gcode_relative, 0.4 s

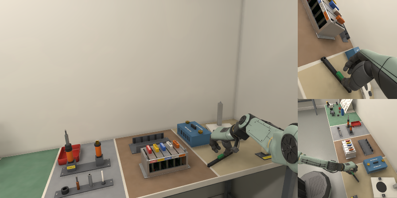R 561 -229 850, 22 -33 -92, 95 27 13, 22, tips 19 35 148, 31 77 150, 8 77 150, -13 48 80. Base. Camera -46 387 1340, 90 -36 -26, -39 -92 -5

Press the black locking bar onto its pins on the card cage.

G91 G1 X-0.3 Y1.8 Z-20.8 A0.0 B0.0 C-0.5 S19.1
M100 (thumb) 0.0 2.1 0.0
M100 (index) 0.1 -5.1 0.0
M100 (middle) 0.0 -3.9 -0.1
